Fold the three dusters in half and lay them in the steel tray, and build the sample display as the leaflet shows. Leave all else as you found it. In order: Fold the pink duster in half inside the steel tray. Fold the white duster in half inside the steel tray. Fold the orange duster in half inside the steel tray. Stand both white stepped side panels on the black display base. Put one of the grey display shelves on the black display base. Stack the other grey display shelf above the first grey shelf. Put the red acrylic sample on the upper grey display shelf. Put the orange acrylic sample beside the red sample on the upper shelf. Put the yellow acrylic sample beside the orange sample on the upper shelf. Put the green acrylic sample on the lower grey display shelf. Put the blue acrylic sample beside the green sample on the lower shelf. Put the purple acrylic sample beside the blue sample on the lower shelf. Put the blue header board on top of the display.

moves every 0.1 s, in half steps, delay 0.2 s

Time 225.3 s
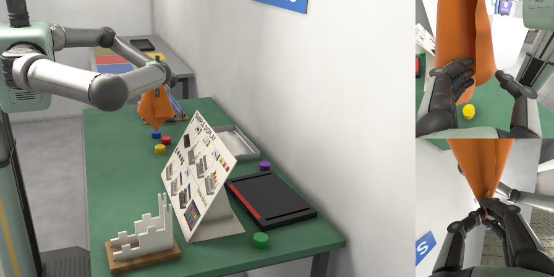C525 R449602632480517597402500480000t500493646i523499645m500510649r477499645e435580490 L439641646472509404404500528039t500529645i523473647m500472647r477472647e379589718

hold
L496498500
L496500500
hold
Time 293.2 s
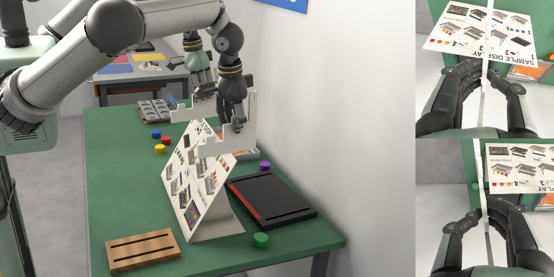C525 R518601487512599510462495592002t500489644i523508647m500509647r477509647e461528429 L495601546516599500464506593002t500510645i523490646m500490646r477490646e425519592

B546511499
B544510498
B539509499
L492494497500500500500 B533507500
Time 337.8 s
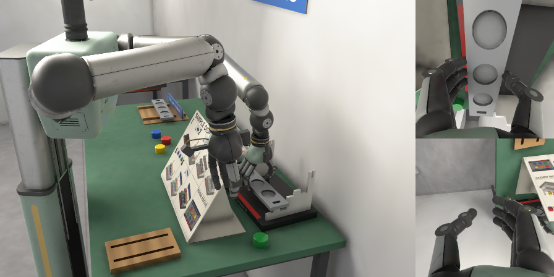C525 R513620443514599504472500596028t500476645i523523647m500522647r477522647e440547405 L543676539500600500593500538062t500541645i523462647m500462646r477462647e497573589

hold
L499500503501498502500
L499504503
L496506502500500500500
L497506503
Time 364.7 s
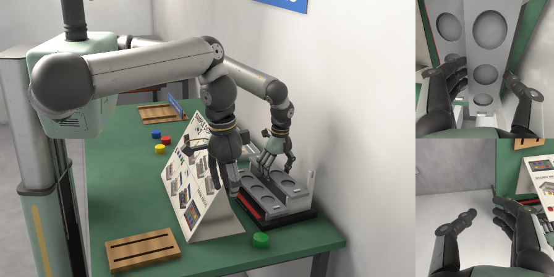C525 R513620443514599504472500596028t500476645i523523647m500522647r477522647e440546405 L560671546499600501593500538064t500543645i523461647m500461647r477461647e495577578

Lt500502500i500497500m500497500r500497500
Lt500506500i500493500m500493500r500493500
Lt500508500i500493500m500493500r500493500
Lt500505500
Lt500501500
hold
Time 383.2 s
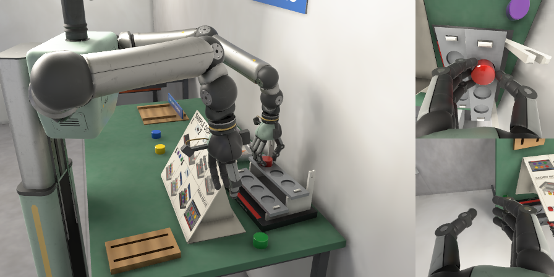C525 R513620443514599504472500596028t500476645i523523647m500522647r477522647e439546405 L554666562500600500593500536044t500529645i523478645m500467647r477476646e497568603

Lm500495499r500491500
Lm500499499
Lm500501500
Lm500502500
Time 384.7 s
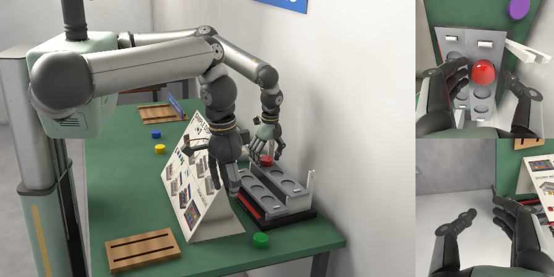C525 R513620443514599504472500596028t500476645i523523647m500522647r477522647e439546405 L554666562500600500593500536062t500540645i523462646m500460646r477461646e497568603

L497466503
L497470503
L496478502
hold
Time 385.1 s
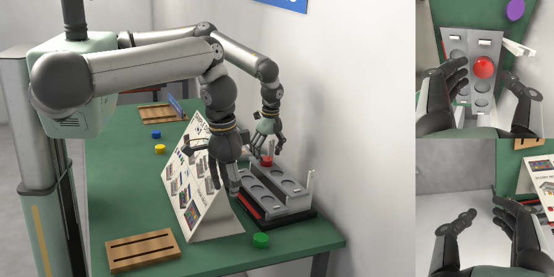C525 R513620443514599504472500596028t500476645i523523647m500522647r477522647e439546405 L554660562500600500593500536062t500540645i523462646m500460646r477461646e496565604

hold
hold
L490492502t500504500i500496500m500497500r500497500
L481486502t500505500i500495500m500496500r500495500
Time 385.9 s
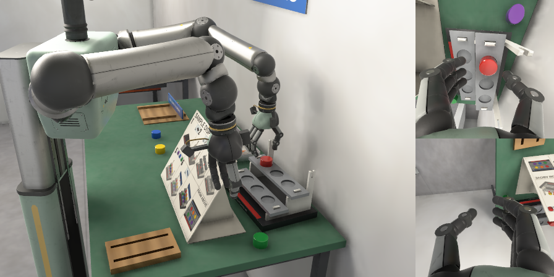C525 R513620443514599504472500596028t500476645i523523647m500522647r477522647e439546405 L550655563500600500593500536069t500544645i523457646m500457646r477457646e495561608

L446486564e476484577
L445492576498498501500e472492583
L450498578498494501500
L449504581501490502500
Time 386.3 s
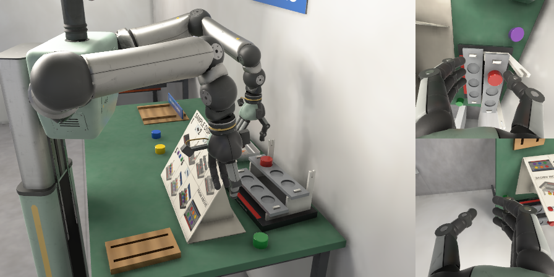C525 R513620443514599504472500596028t500476645i523523647m500522647r477522647e439546405 L539652574501600500593499536070t500545645i523457646m500457646r477456646e491556623

L453510574501482502500
L455514569500476500500
L455518565500472500500
L455520565501470502500
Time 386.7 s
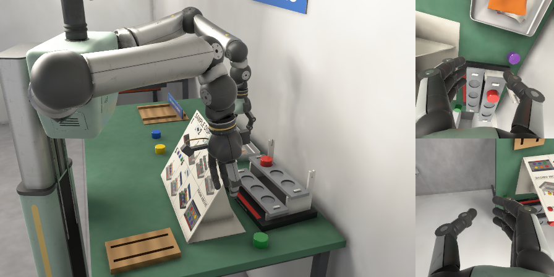C525 R513620443514599504472500596028t500476645i523523647m500522647r477522647e439546405 L528653590500600500589500546070t500545645i523457646m500457646r477456646e483557641

L455522565501468502500
L456520562500468500500e459514550
L457520564500468500500e456516549
L456520562500468500500e454518548
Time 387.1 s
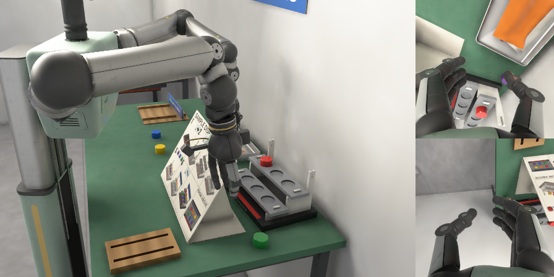C525 R513620443514599504472500596028t500476645i523523647m500522647r477522647e439546405 L519658604500600500576500565070t500545645i523457646m500457646r477456646e474561654

L455522565500466500500e449518547
L457520564500468500500
L456520562500468500500
L454522563500468500500
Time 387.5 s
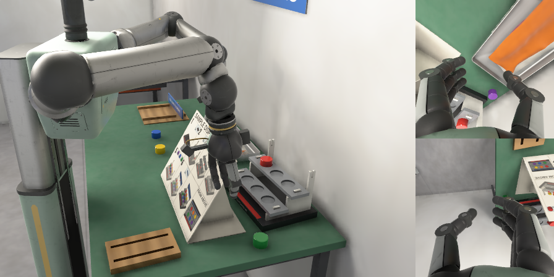C525 R513620443514599504472500596028t500476645i523523647m500522647r477522647e439546405 L509662618500600500557500582070t500545645i523457646m500457646r477456646e463564665

L454522563500470500500
L453522565500470500500
L450524565500470500500
L448526568501470502500
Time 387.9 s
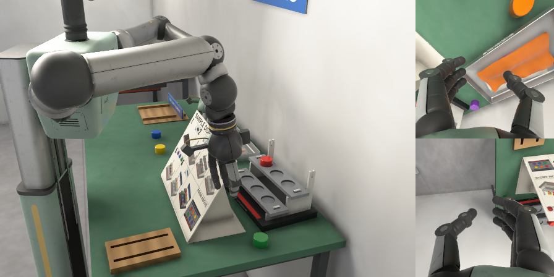C525 R513620443514599504472500596028t500476645i523523647m500522647r477522647e439546405 L500667631500600500537500593070t500545645i523457646m500457646r477456646e449570675

L448526568501470502500
L450526565500470500500
L451526562500472500500
L456524558500478500500
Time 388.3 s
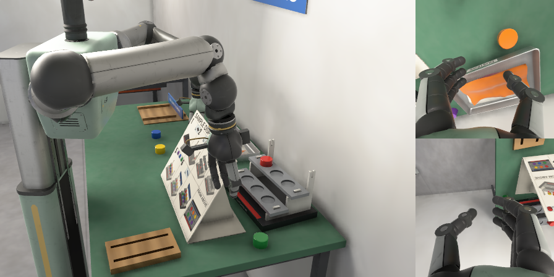C525 R513620443514599504472500596028t500476645i523523647m500522647r477522647e439546405 L489673646500600500515500599070t500545645i523457646m500457646r477456646e433576681

L463522550502484499500
L470520540502488499500
L480514524
L487508515
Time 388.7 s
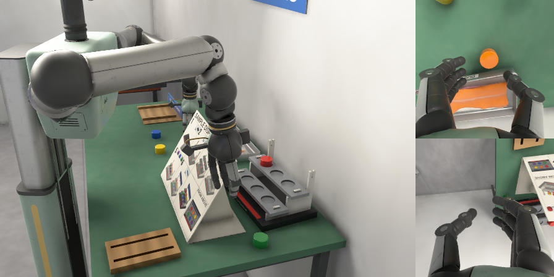C525 R513619443514599504472500596028t500476645i523523647m500522647r477522647e440546405 L481679657500600500499500600070t500545645i523457646m500457646r477456646e419581684

L494502505
L498500501
hold
hold
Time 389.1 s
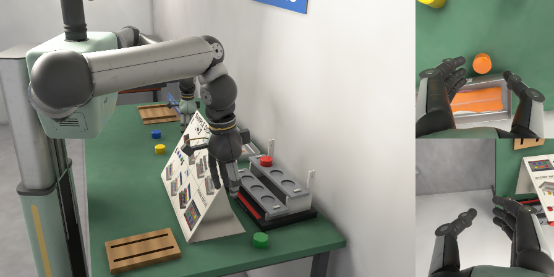C525 R513620443514599504472500596028t500476645i523523647m500522647r477522647e440546405 L479680660500600500498500600070t500545645i523457646m500457646r477456646e415582684

hold
hold
L498498496
L500498496
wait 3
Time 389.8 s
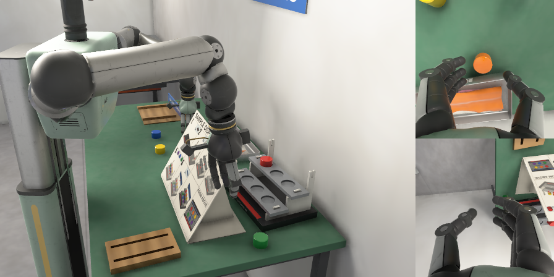C525 R513620443514599504472500596028t500476645i523523647m500522647r477522647e440546405 L479680660500600500498500600070t500545645i523457646m500457646r477456646e415582684

L497506497
L496516495
L497524497
L498528496
L497528497
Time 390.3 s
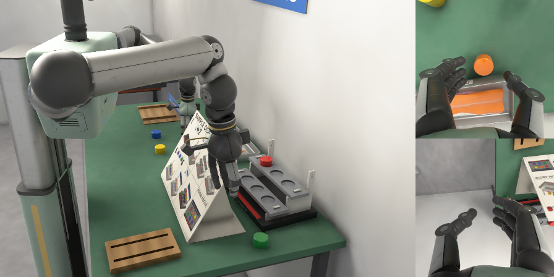C525 R513620443514599504472500596028t500476645i523523647m500522647r477522647e440546405 L479682659500600500498500600070t500545645i523457646m500457646r477456646e416582684

L497528499
L497522499
L499514498
hold
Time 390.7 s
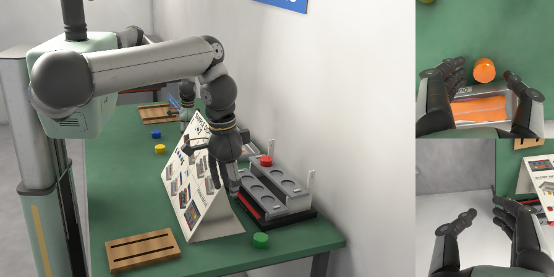C525 R513620443514599504472500596028t500476645i523523647m500522647r477522647e440546405 L479689659500600500498500600070t500545645i523457646m500457646r477456646e419582684

L498500501
hold
hold
Lt500498500i500502500m500502500r500502500
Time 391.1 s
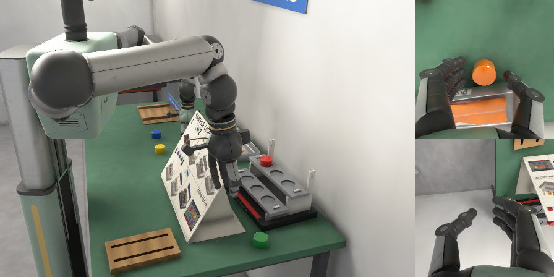C525 R513620443514599504472500596028t500476645i523523647m500522647r477522647e440546405 L479691659500600500498500600070t500545645i523457646m500457646r477456646e420582684

Lt500495500i500505500m500505500r500505500
Lt500491500i500509500m500509500r500509500
Lt500489500i500511500m500511500r500511500
Lt500488500i500512500m500512500r500512500
Lt500488500i500512500m500512500r500512500
Lt500488500i500511500m500511500r500511500
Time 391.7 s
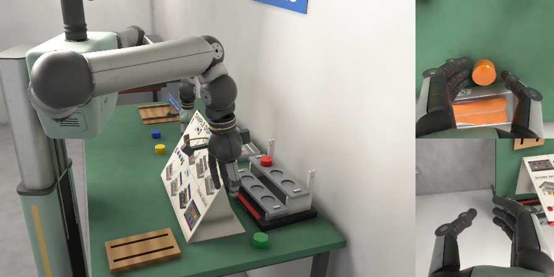C525 R513620443514599504472500596028t500476645i523523647m500522647r477522647e440546405 L479691659500600500498500600056t500538645i523464646m500464646r477464646e420582684

Lt500497500i500501500m500501500r500501500
Lt500494498i500500499m500503499r500500499
Lt500490497i500501499m500506498r500501499
Lt500489496i500503499m500508498r500503499
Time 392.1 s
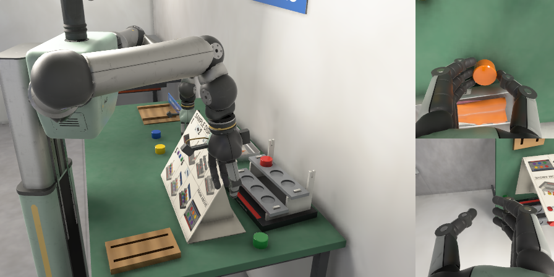C525 R513620443514599504472500596028t500476645i523523647m500522647r477522647e440546405 L479691659500600500498500600041t500530646i523476647m500471647r477476646e419582684

Lt500488496i500505499m500512497r500505499
Lt500489497
Lm500514497r500504499
Li500502500
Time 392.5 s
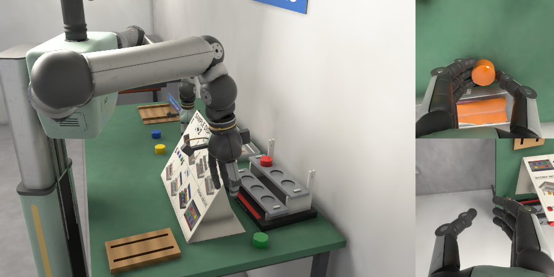C525 R513620443514599504472500596028t500476645i523523647m500522647r477522647e440546405 L479691659500600500498500600039t500527644i523477645m500470647r477477645e419582684

hold
Lr500503500
hold
hold
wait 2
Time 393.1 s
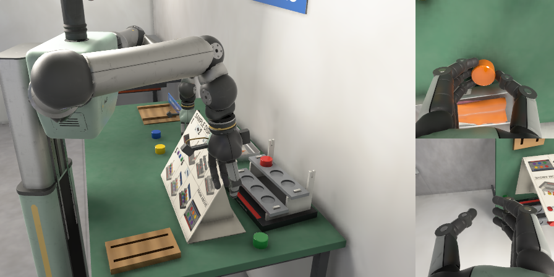C525 R513620443514599504472500596028t500476645i523523647m500522647r477522647e440546405 L479691659500600500498500600039t500527644i523480645m500470647r477478646e420582684

hold
L497492499
L497484499
L499472498
L500460496
L508452488500504500500
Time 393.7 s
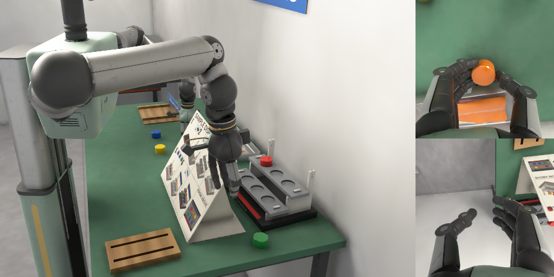C525 R513620443514599504472500596028t500476645i523523647m500522647r477522647e440546405 L479689659500600500498500600039t500527644i523480645m500470647r477478646e419582684

L514450478500508500500
L526452462500514500500
L539456445501522502500
L551460433501528502500
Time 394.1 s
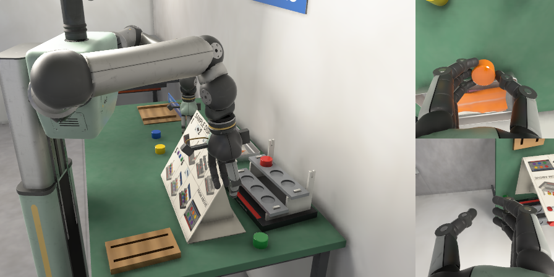C525 R513619443514599504472500596028t500476645i523523647m500522647r477522647e440546405 L480680657501600500501500600039t500527644i523480645m500470647r477478646e418581684

L555462424500530500500
L555464424500530500500
L556464421500532500500
L555466422500532500500
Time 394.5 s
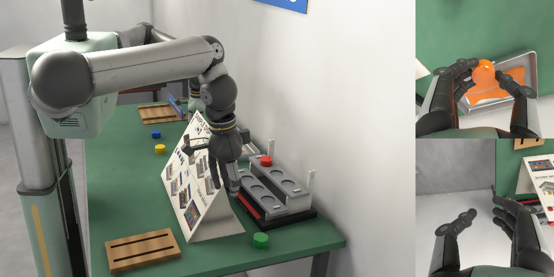C525 R513620443514599504472500596028t500476645i523523647m500522647r477522647e440546405 L491672643500600500520500598039t500527644i523480645m500470647r477478646e433577681

L554466420498534501500e586466456
L554468420497534499500e583456447
L555470422499534498500e579452442
L555472422500534500500e577452434
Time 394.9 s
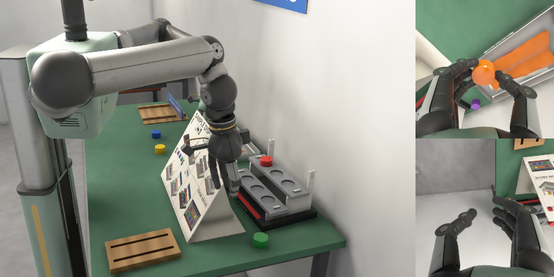C525 R513619443514599504472500596028t500476645i523523647m500522647r477522647e440546405 L503665626499600500543500590039t500527644i523480645m500470647r477478646e452571673

L553472423500532500500
L553472423499532498500
L552472421499534498500
L552472421499534498500
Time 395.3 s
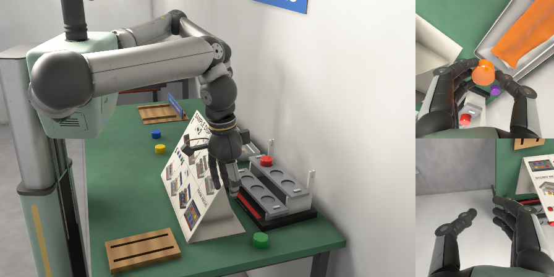C525 R513620443514599504472500596028t500476645i523523647m500522647r477522647e439546405 L516659610499600500564500577039t500527644i523480645m500470647r477478646e469561660

L552472421499534498500
L552476421500530500500
L551480419500526500500e548484408
L551488415499522498500e544488403
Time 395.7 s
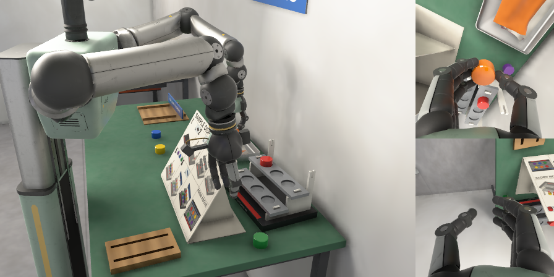C525 R513620443514599504472500596028t500476645i523523647m500522647r477522647e439546405 L526654595500600500580500561039t500527644i523480645m500470647r477478646e480558645

L550492413499518498500
L547496415499514498500t500491499m500515497r500503499
L548500417499512498500
L550504422499508498500
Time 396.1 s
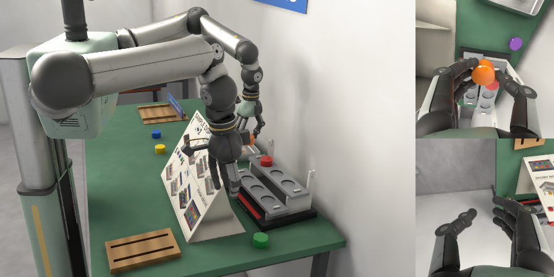C525 R513620443514599504472500596028t500476645i523523647m500522647r477522647e439546405 L538651577500600500590500544039t500527644i523480645m500470647r477478646e490555625

L552508426499506498500t500488497i500502500m500515496r500504499
L547514435
L543518445
L535524457
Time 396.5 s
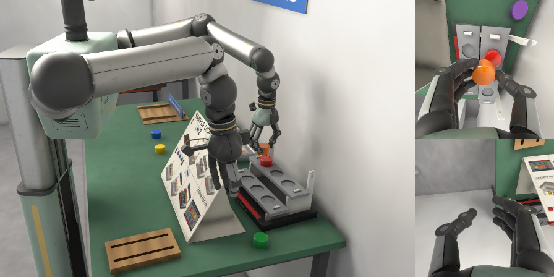C525 R513620443514599504472500596028t500476645i523523647m500522647r477522647e439546405 L551652557500600500593500537039t500528645i523481645m500471647r477479646e495559602

L527528472
L516530486
L507528497
L503520501
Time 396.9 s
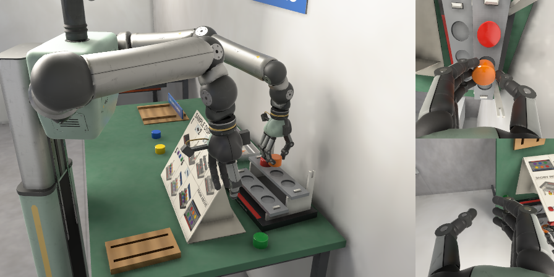C525 R513620442514599504472500596028t500476645i523523647m500522647r477522647e439546405 L560657546500600500593500537039t500528645i523482645m500471647r477479645e496566583

L501512502
L499504503
hold
L495500502
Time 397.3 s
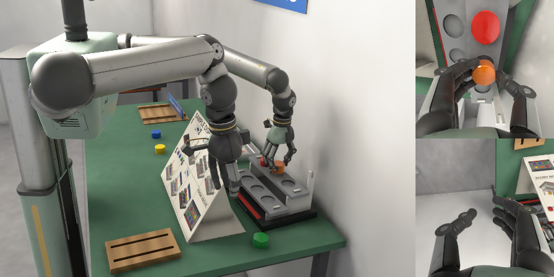C525 R513620443514599504472500596028t500476645i523523647m500522647r477522647e439546405 L562662545500600500593500537039t500528645i523482645m500471647r477479645e495571579

hold
hold
hold
L494498505
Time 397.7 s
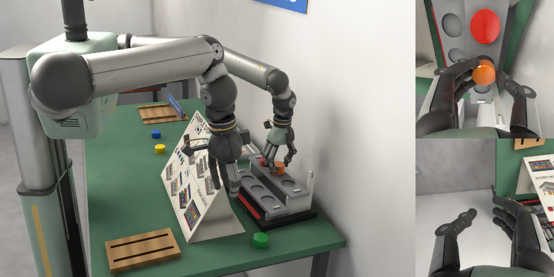C525 R513620443514599504472500596028t500476645i523523647m500522647r477522647e439546405 L562663545501600500593500537039t500528645i523482645m500471647r477479645e495571579

L493498508
hold
hold
L495498502501500502500
hold
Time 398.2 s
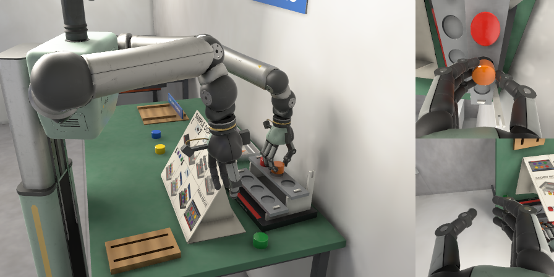C525 R513620443514599504472500596028t500476645i523523647m500522647r477522647e439546405 L561663546500600500593500537039t500528645i523482645m500471647r477479645e496571580

hold
L495500504
L494504505
L493506503
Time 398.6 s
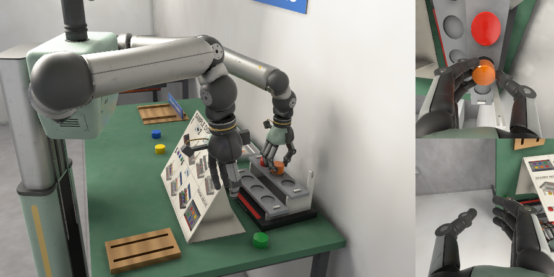C525 R513620443514599504472500596028t500476645i523523647m500522647r477522647e439546405 L561663546500600500593500537039t500528645i523482645m500471647r477479645e495571579

L493508503
L495510502
L495510502
L495506502
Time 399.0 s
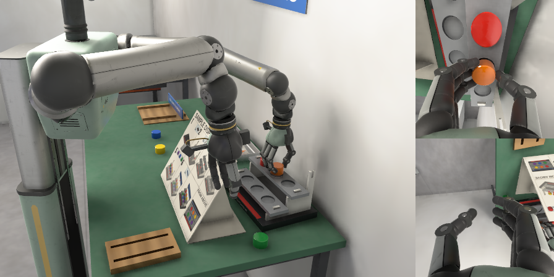C525 R513620443514599504472500596028t500476645i523523647m500522647r477522647e439546405 L561664546500600500593500537039t500528645i523482645m500471647r477479645e496572579

L495504504
hold
hold
hold
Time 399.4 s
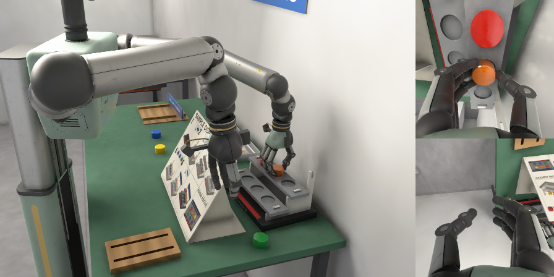C525 R513620443514599504472500596028t500476645i523523647m500522647r477522647e439546405 L561666546500600500593500537039t500528645i523482645m500471647r477479645e496573579

Lt500494499m500508499r500502500
Lt500499500i500500501m500501500r500501500
Lt500501500i500499500m500499500r500499500
hold
Lt500501500i500498500m500499500r500498500
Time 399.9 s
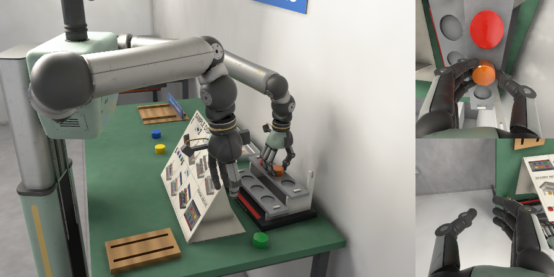C525 R513620443514599504472500596028t500476645i523523647m500522647r477522647e439546405 L561666546500600500593500537040t500528645i523482645m500470647r477479646e496574579

Li500498500m500499500
Lt500505500i500494500m500495500r500494500
Lt500509499i500487500m500492499r500490500
Lt500511500i500484501m500490500r500487501
Li500486501r500489501
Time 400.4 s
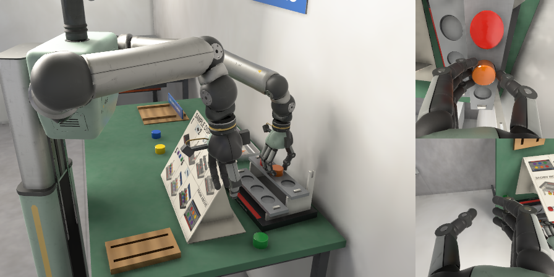C525 R513620443514599504472500596028t500476645i523523647m500522647r477522647e439546405 L561666546500600500593500537045t500530645i523479646m500468647r477476646e496574579

Lt500505500m500497500
Lm500500499r500496500
Li500498500m500502500
Lm500502500
